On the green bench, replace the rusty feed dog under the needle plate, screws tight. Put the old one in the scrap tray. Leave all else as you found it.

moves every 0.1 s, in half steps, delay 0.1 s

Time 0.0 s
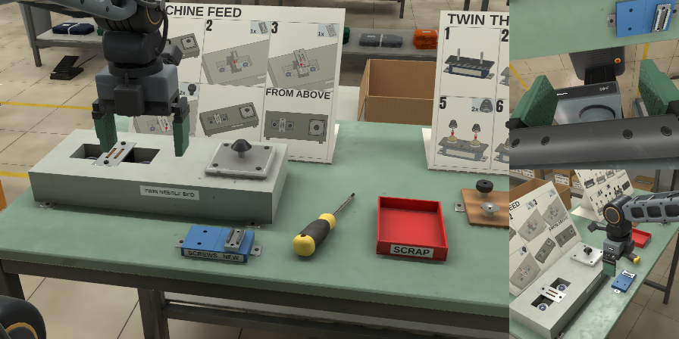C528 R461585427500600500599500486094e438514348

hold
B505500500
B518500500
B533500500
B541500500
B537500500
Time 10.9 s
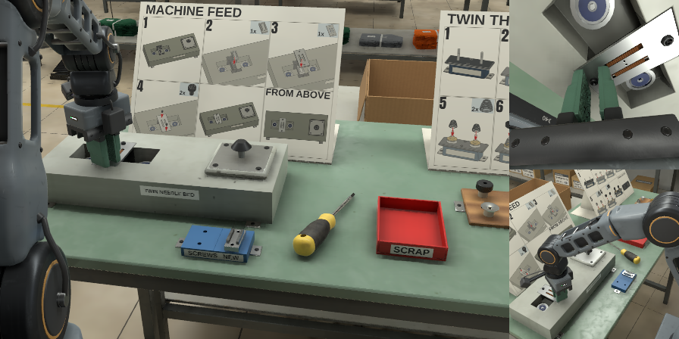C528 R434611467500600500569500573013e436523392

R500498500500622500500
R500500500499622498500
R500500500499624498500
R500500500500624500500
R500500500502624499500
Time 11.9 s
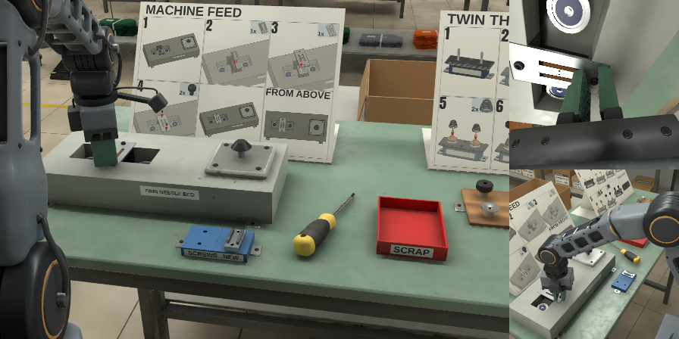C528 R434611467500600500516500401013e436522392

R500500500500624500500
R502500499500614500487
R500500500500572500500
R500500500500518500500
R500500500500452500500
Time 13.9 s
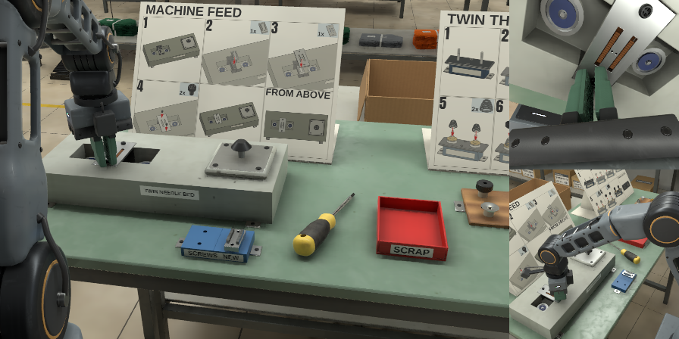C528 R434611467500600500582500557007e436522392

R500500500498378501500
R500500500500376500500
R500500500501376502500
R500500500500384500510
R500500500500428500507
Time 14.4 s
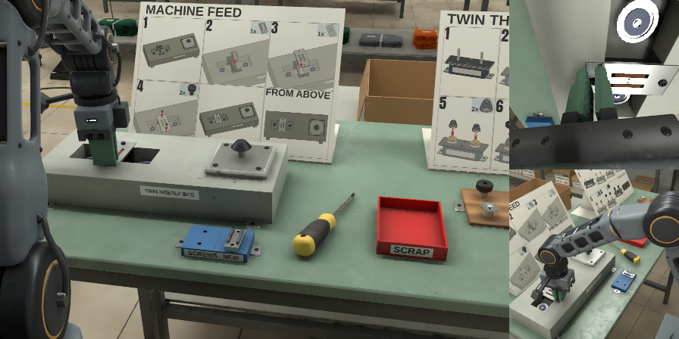C528 R434611467500600500485500599007e436522392

R500500500500482500500
R500500500500546500500
R500500500500596500500
R500500500500620500500
R500500500500624500500
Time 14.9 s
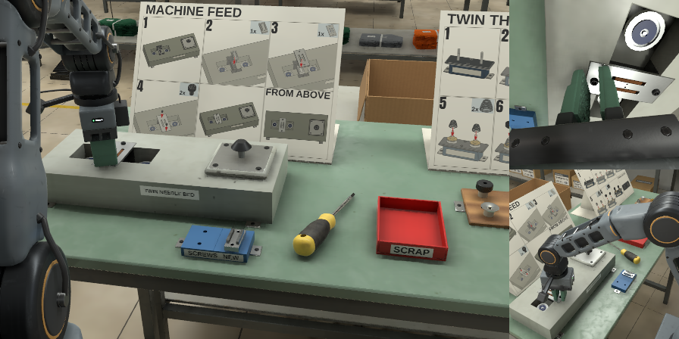C528 R434611467500600500487500599014e436522392

R500500500500622500500
R500500500500622500500
R500500500500622500500
R500500500500624500500
R500500500500622500500
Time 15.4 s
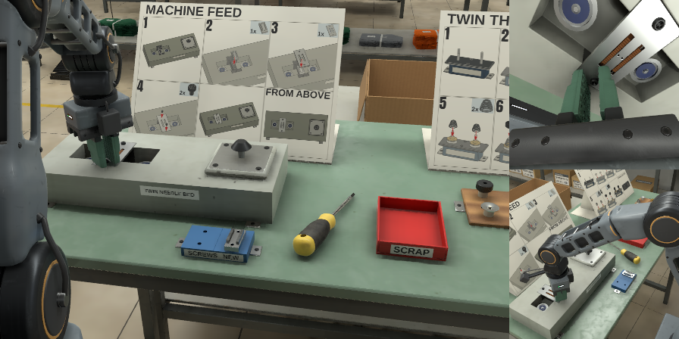C528 R434611467500600500583500555014e436522392

R500500500500622500500
R500500500500622500500
R500500500500624500500
R500500500500624500500
R500500500500624500500
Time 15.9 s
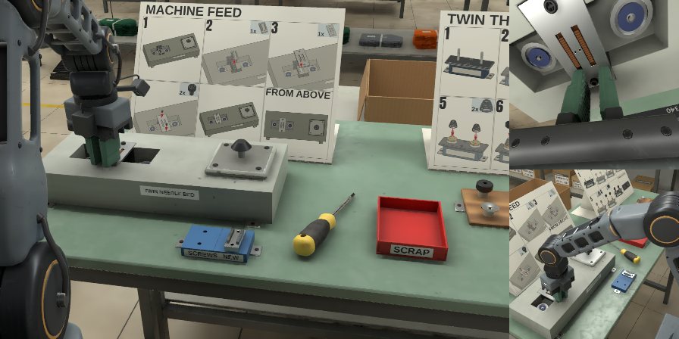C528 R434611467500600500587500450014e436522392

R500500500500622500500
R500500500500624500500
R500500500500624500500
R500500500500624500500
R500500500500622500500
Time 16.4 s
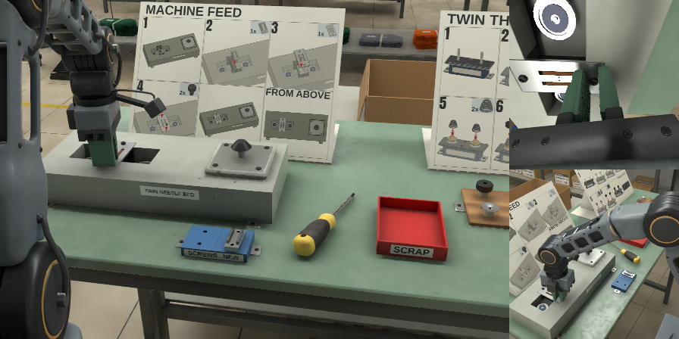C528 R434611467500600500493500400014e436522392

R500500500500612500486
R500500500500570500500
hold
hold
hold
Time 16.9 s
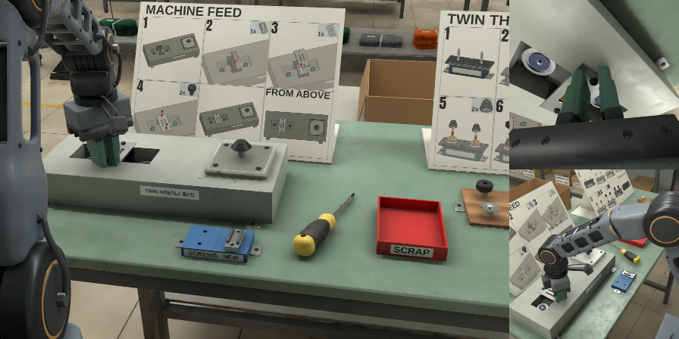C528 R434611467500600500426500432014e436522392

hold
hold
hold
hold
R500500500500450500500
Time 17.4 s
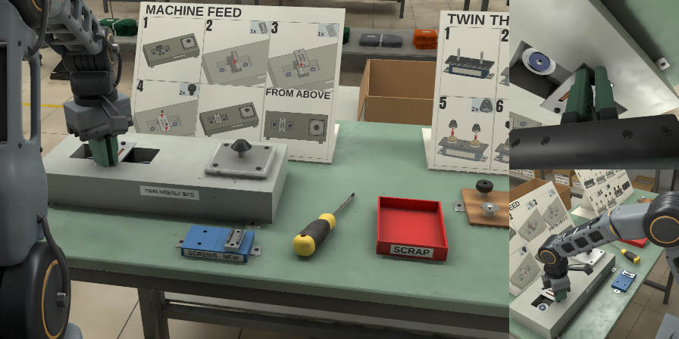C528 R434611467500600500427500432007e436522392

R500500500500402500500
R500500500500378500500
R500500500500378500500
R500500500500376500500
R500500500500376500500
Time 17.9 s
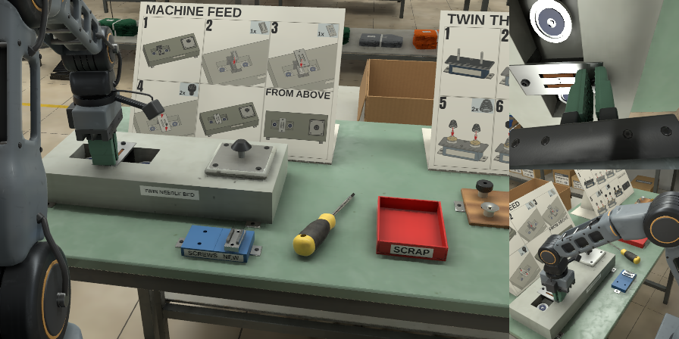C528 R434611467500600500507500400007e436522392

R500500500498376501500
R500500500498378501500
R500500500500376500500
R500500500500378500500
R500500500500378500500
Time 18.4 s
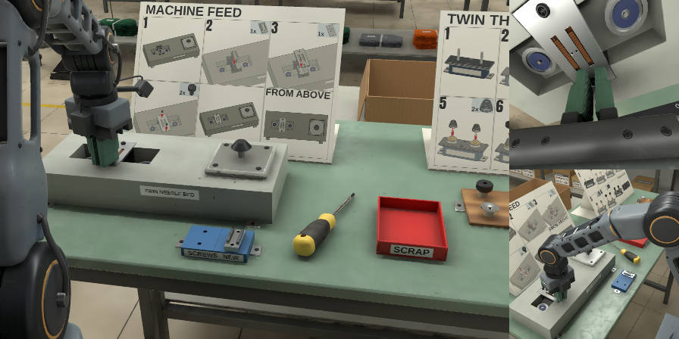C528 R434611467500600500593500462007e436522392

R500500500500376500500
R500500500500376500500
R500500500498376501500
R500500500498376501500
R500500500501376502500
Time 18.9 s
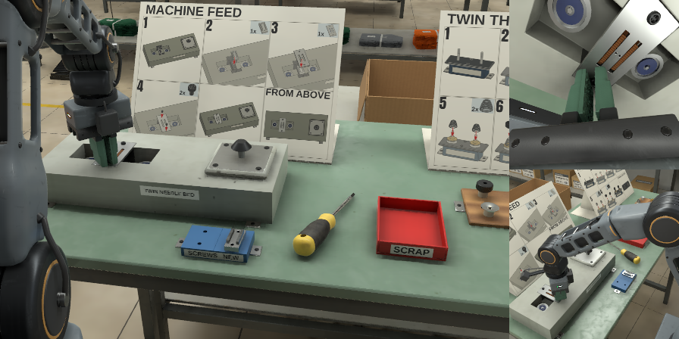C528 R434611467500600500575500566007e436522392

R500500500501376502500
R500500500500376500500
R500500500500376500500
R500500500500386500510
R500500500500428500506
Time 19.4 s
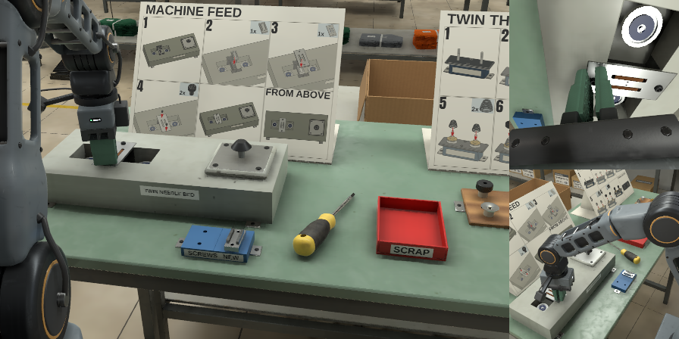C528 R434611467500600500474500597007e436522392

R500500500500482500500
R500500500500548500500
R500500500500596500500
R500500500500620500500
R500500500500624500500
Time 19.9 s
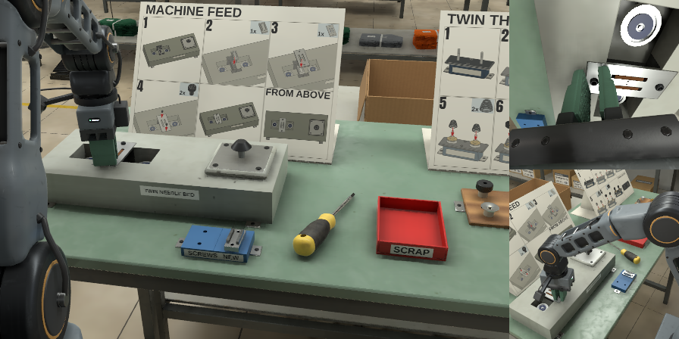C528 R434611467500600500498500600013e436522392

R500500500500622500500
R500500500500622500500
R500500500500622500500
R500500500500622500500
R500500500499624498500
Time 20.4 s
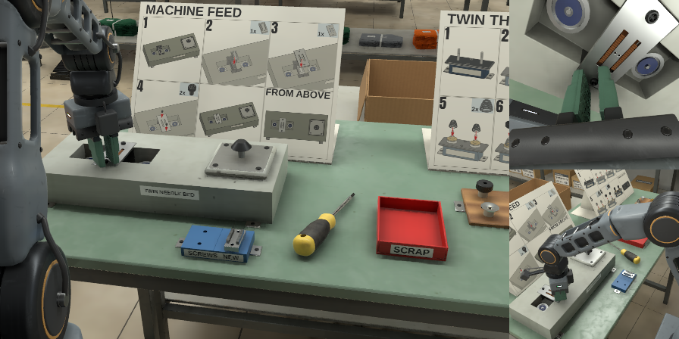C528 R434611467500600500589500546013e436522392

R500500500499622498500
R500500500500624500500
R500500500500622500500
R500500500500622500500
R500500500500624500500
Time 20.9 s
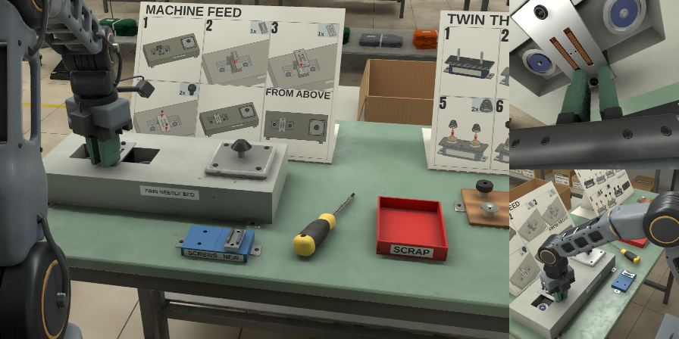C528 R434611467500600500581500441013e436522392

R500500500500624500500
R500500500500624500500
R500500500499622498500
R500500500499624498500
R500500500502624499500
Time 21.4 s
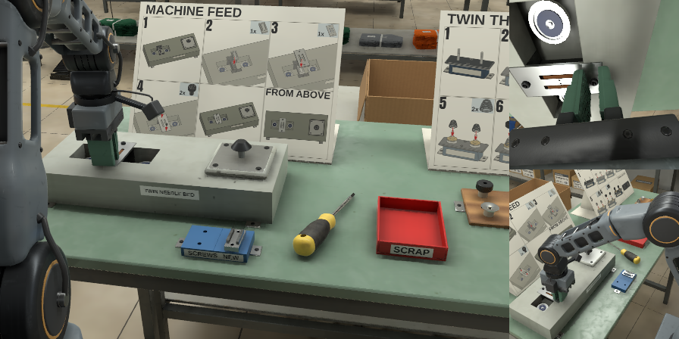C528 R434611467500600499483499401013e436522392

R500500500502616499487
R500498500500572500500
R500500500500516500500
R500500500500452500500
R500500500500404500500
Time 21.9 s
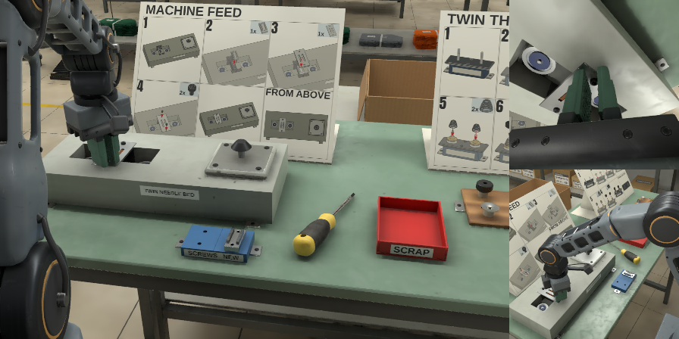C528 R434611467500600500431500428009e436522392

R500500500500382500500
R500500500500378500500
R500500500500376500500
R500500500498378501500
R500500500498378501500
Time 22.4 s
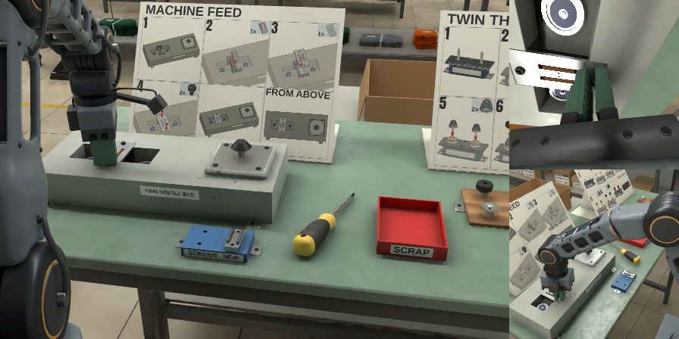C528 R434611467500600500529500404008e436522392

R500500500500376500500
R500500500501376502500
R500500500501378502500
R500500500500376500500
R500500500500376500500
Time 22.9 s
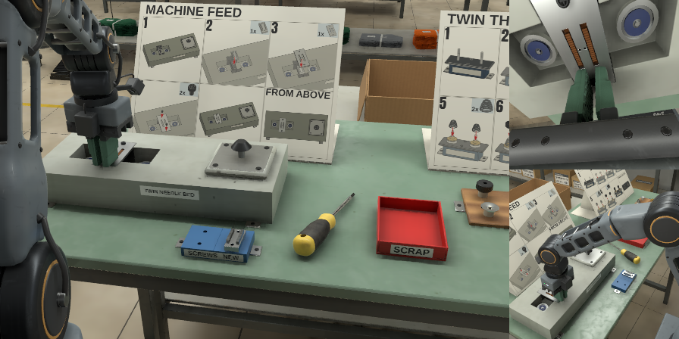C528 R434611467500600500599500483008e436522392

R500500500500376500500
R500500500500378500500
R500500500500376500500
R500500500500376500500
R500500500500378500500
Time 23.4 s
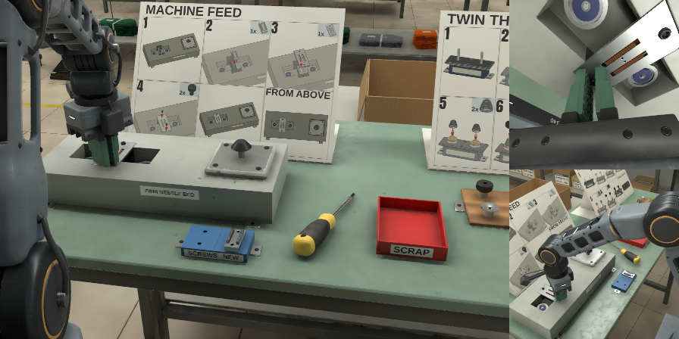C528 R434611467500600500558500581008e436522392

R500500500500376500500
R500500500500376500500
R500500500500384500510
R500500500500426500506
R500500500500474500500
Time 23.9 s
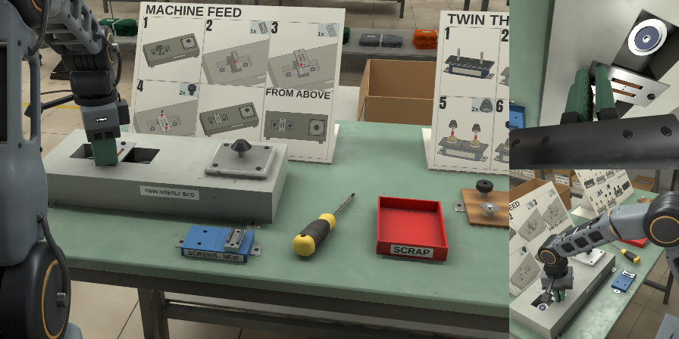C528 R434611467500600500458500591008e436522392

hold
hold
hold
hold
R500498500500550500500
R500498500500600500500
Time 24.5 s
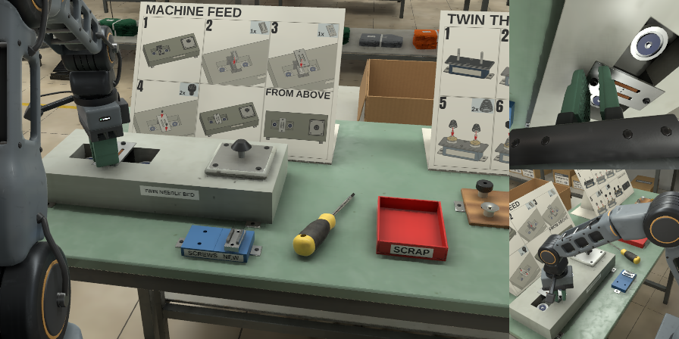C528 R434611467500600500457500590014e436522392

R500500500500622500500
R500500500500622500500
R500500500500622500500
R500500500500624500500
R500500500500624500500
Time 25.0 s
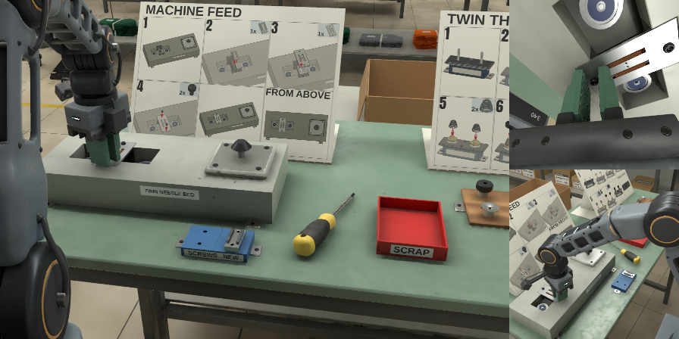C528 R434611467500600500560500580014e436522392

R500500500499626498500
R500500500499624498500
R500500500500622500500
R500500500500624500500
R500500500500622500500
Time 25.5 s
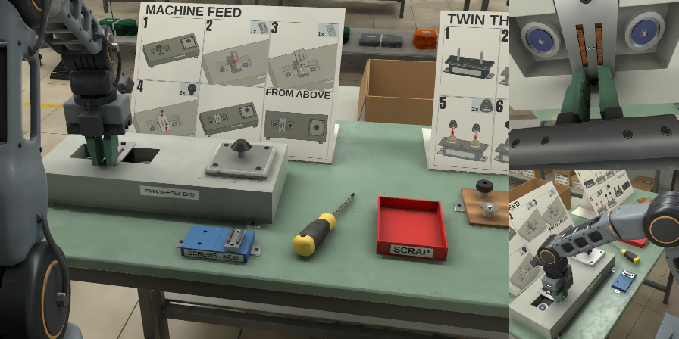C528 R434611467500600500598500482014e436522392

R500500500500624500500
R500500500500624500500
R500500500500622500500
R500500500499622498500
R500500500499624498500
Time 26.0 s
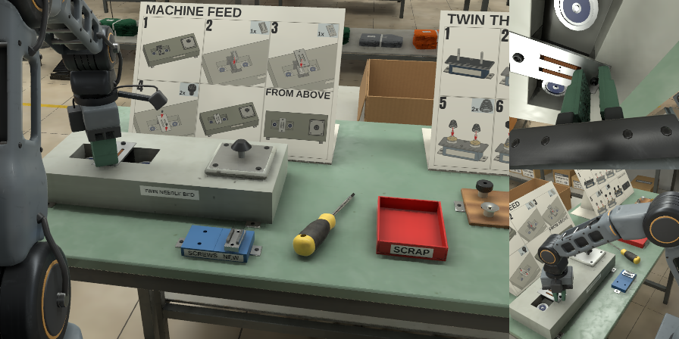C528 R434611467500600500527500404014e436522392

R500500500502622499500
R500500500502624499500
R500500500500616500486
R500500500500570500500
R500500500500516500500
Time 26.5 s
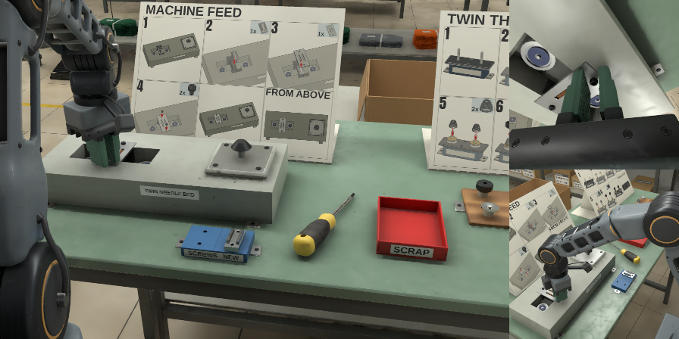C528 R434611467500600500429500430014e436522392

R500500500500452500500
R500500500500406500500
R500500500500382500500
R500500500500376500500
R500500500500376500500
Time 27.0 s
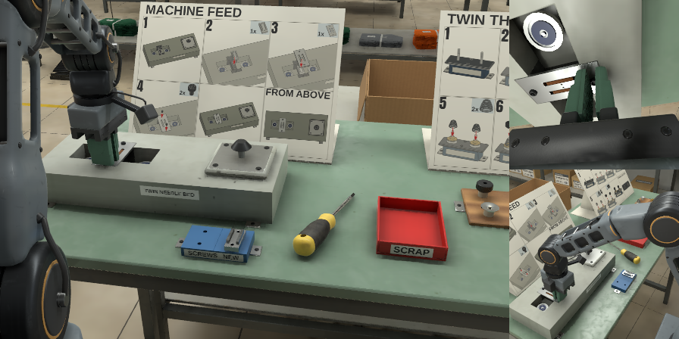C528 R434611467500600500485500401008e436522392

R500500500498378501500
R500500500498376501500
R500500500500376500500
R500500500501378502500
R500500500500376500500
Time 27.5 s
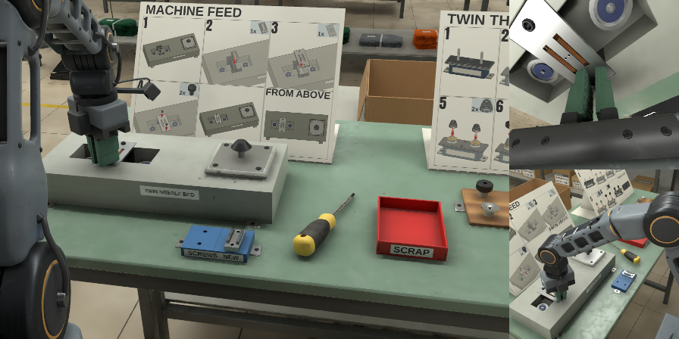C528 R434611467500600500582500443008e436522392

R500500500500378500500
R500500500500376500500
R500500500498376501500
R500500500498376501500
R500500500500376500500
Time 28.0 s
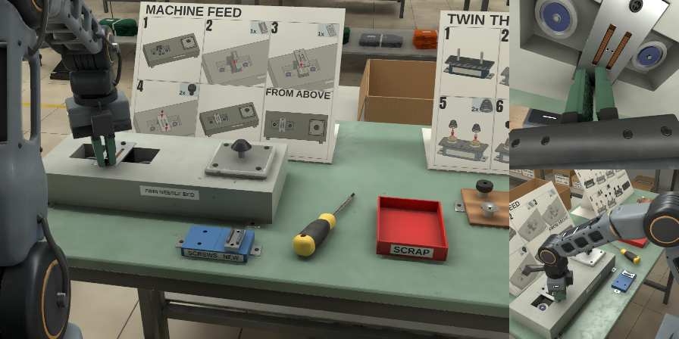C528 R434611467500600500588500548008e436522392

R500500500501376502500
R500500500500376500500
R500500500500376500500
R500500500500378500500
R500500500500386500510
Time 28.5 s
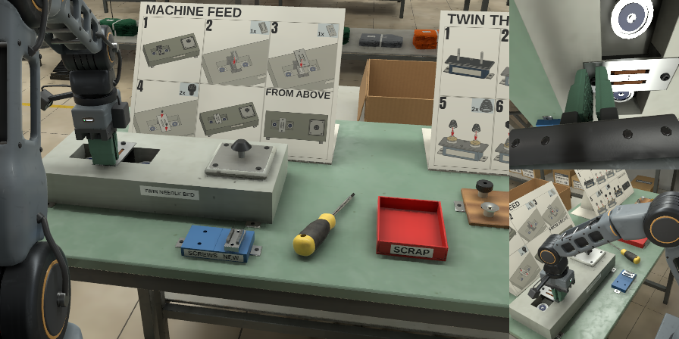C528 R434611467500600500496500600008e436522392

R500500500500428500506
R500500500500482500500
R500500500500546500500
R500500500500596500500
R500500500500620500500
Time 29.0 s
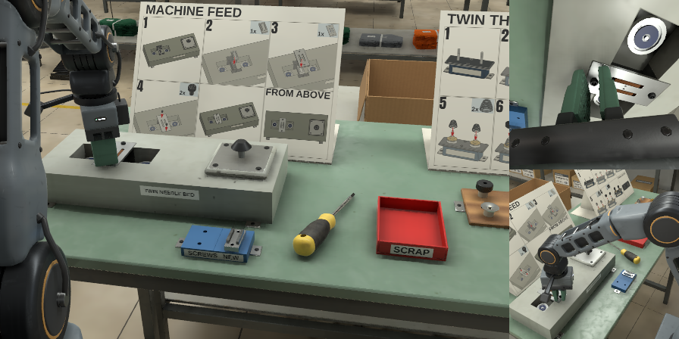C528 R434611467500600500476500597014e436522392

R500500500500624500500
R500500500500622500500
R500500500500622500500
R500500500500624500500
R500500500500622500500
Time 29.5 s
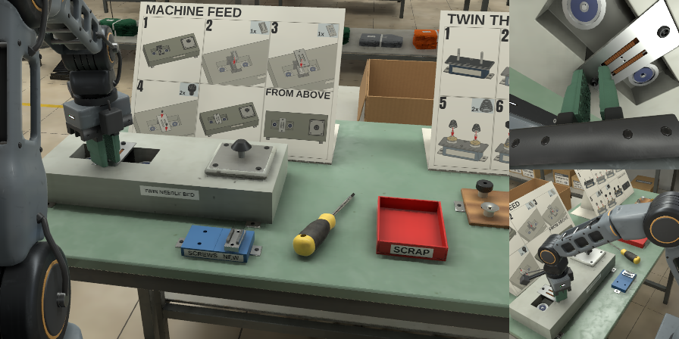C528 R434611467500600500577500564014e436522392

R500500500500622500500
R500500500500622500500
R500500500499622498500
R500500500499624498500
R500500500500622500500
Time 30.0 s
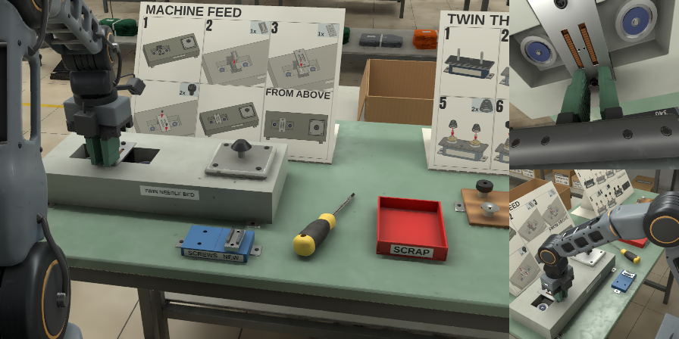C528 R434611467500600500592500460014e436522392

R500500500500622500500
R500500500500622500500
R500500500500624500500
R500500500502622499500
R500500500500622497500
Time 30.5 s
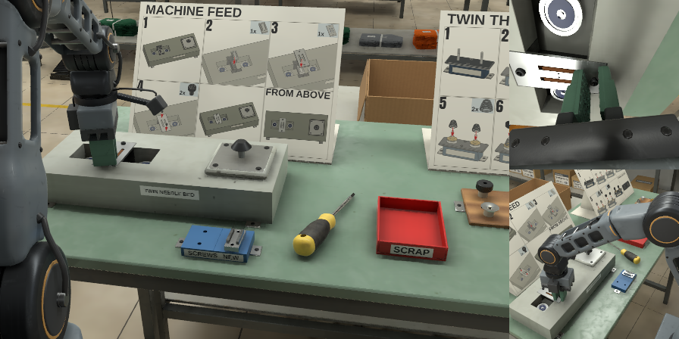C528 R434611467500600500505500400014e436522392

R500500500500624500500
R500500500500616500486
R502500499500572500500
R500500500
hold
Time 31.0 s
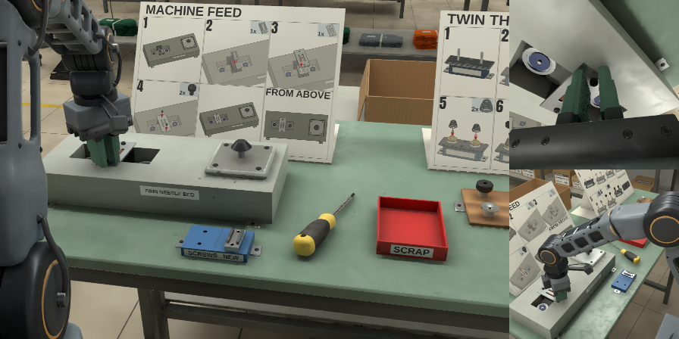C528 R434611467500600500426500433014e436522392

R500500500500498500500
R500500500
hold
hold
hold
R500500500500450500500
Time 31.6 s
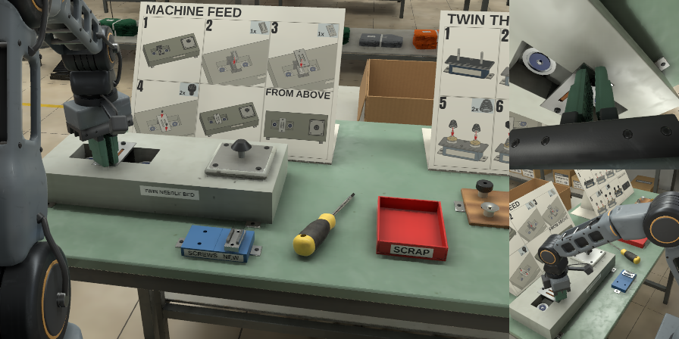C528 R434611467500600500427500432008e436522392

R500500500500402500500
R500500500500380500500
R500500500500378500500
R500500500500378500500
R500500500498378501500
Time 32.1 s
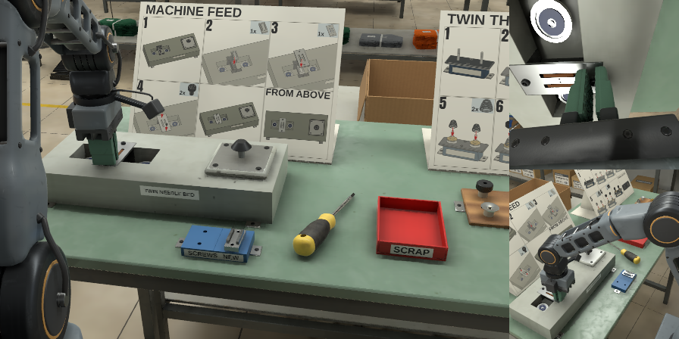C528 R434611467500600500507500400008e436522392

R500500500498376501500
R500500500500378500500
R500500500501376502500
R500498500500386500500
R500496500500428500500
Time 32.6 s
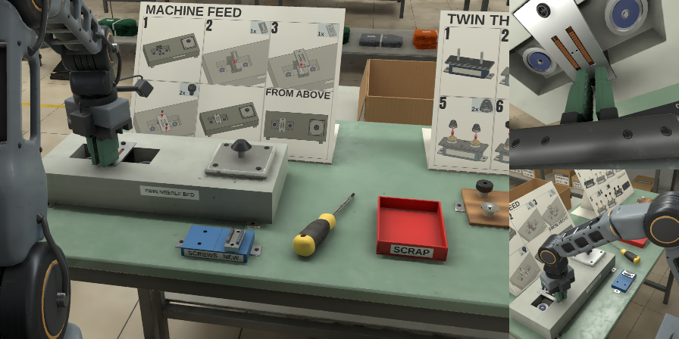C528 R434611467500600500592500462008e436522392

R500494500500472500500
hold
hold
hold
R505480496
R516464488
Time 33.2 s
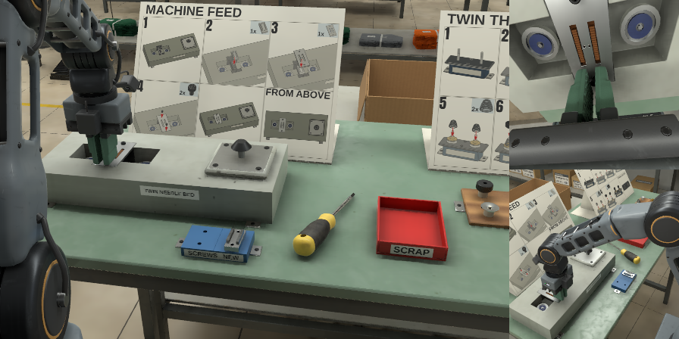C528 R434610467500600500598500482008e436522391

R544468465
R570488443
R585498431
R585500431
R586500428
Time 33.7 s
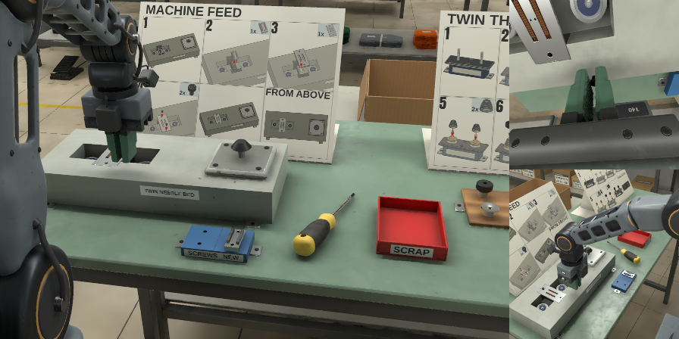C528 R447605457500600501598500482008e439518381

R586500428
R587500429
R585502431
R576510438
R563522450
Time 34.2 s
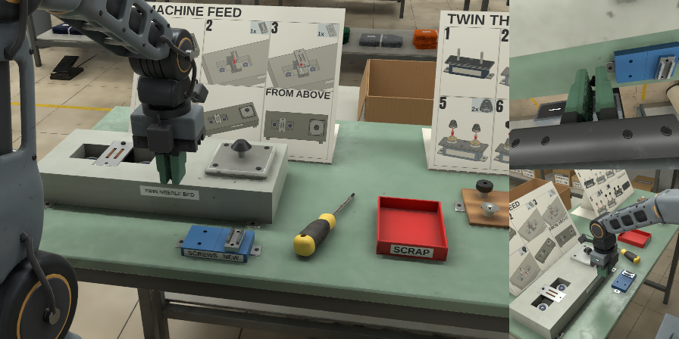C528 R470605438500600501598500482008e442515369

R542538469
R521548482
R507550492
R503542498
R500526500
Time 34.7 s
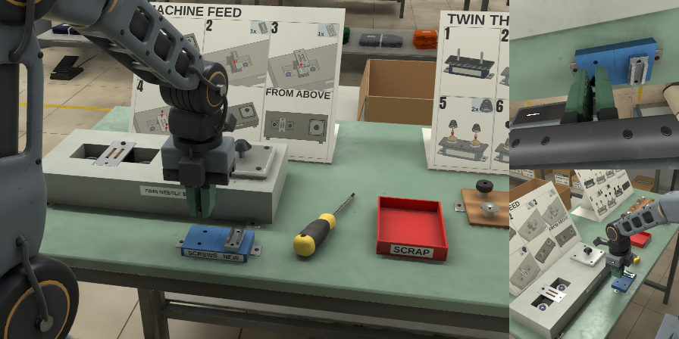C528 R479615430500600500598500482008e446515371

R500510500
hold
hold
hold
R502502499
R502504499
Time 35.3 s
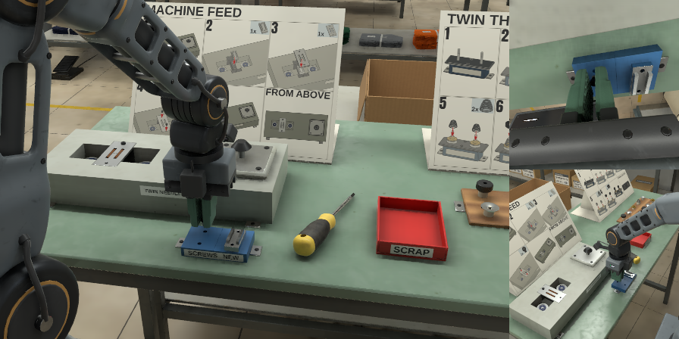C528 R480618430500600500598500482008e447516372

R500508500
R500510500
R500512500
R500510500
R500508500
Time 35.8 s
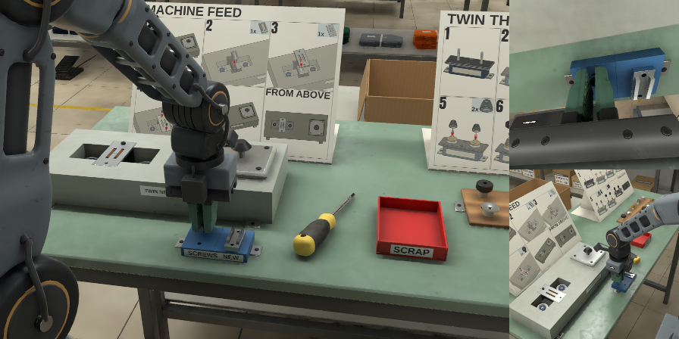C528 R480621430500600500598500482008e447516374

R500506500
R500506500
R500508500
R500508500
R500500500
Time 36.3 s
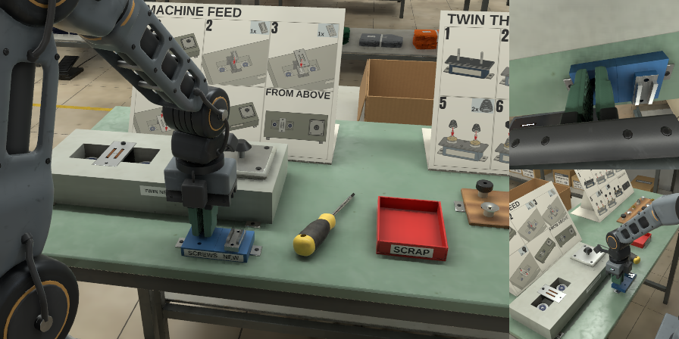C528 R480622430500600500598500482008e448517375

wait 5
R500500500500500500510
R501500502498500501506
hold
R500500500
hold
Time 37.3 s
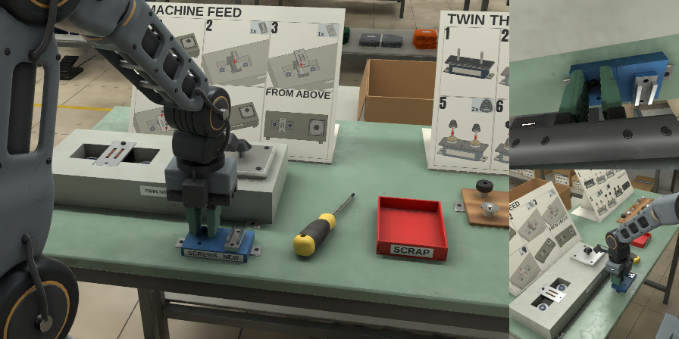C528 R480622430500600499598500482018e448517375

hold
hold
R500488500
R500468500
R498446504
